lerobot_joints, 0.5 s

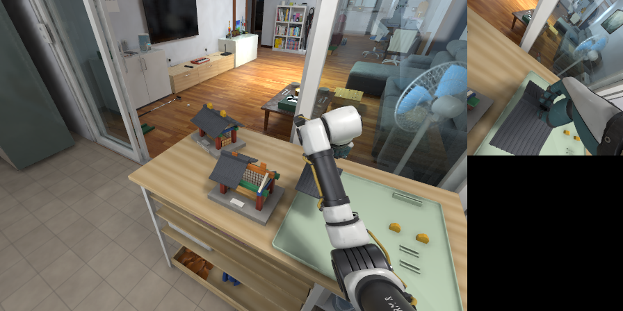R joints 39 27 96 -1 -105 37, 527 -456 197, 0 0 -100, 67 -74 0, 11, tips 15 32 124, 24 58 126, 6 58 125, -10 41 57, -22 42 52. Torso joints 354. Base. Camera 93 -29 630, 77 -22 -60, -27 -96 1
{"j1.pos": 38.6, "j2.pos": 26.7, "j3.pos": 96.4, "j4.pos": -0.7, "j5.pos": -105.1, "j6.pos": 36.8, "grip.pos": 11, "thumb_x.pos": 15.3, "thumb_y.pos": 32.1, "thumb_z.pos": 124.3, "index_x.pos": 24.2, "index_y.pos": 57.9, "index_z.pos": 125.6, "middle_x.pos": 5.6, "middle_y.pos": 57.8, "middle_z.pos": 125.4, "ring_x.pos": -10.0, "ring_y.pos": 41.4, "ring_z.pos": 56.9, "little_x.pos": -21.8, "little_y.pos": 41.7, "little_z.pos": 51.5, "t1.pos": 354.0, "forward.pos": 0.0, "left.pos": 0.0, "turn_left.pos": 0.0}

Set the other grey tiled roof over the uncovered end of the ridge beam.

{"j1.pos": 50.6, "j2.pos": 6.7, "j3.pos": 92.0, "j4.pos": -21.9, "j5.pos": -110.9, "j6.pos": 30.1, "grip.pos": 0, "thumb_x.pos": 17.1, "thumb_y.pos": 51.7, "thumb_z.pos": 117.4, "index_x.pos": 22.4, "index_y.pos": 48.3, "index_z.pos": 122.3, "middle_x.pos": 5.2, "middle_y.pos": 47.1, "middle_z.pos": 120.2, "ring_x.pos": -10.4, "ring_y.pos": 41.7, "ring_z.pos": 56.7, "little_x.pos": -21.2, "little_y.pos": 41.0, "little_z.pos": 51.8, "t1.pos": 354.0, "forward.pos": 0.0, "left.pos": 0.0, "turn_left.pos": 0.0}
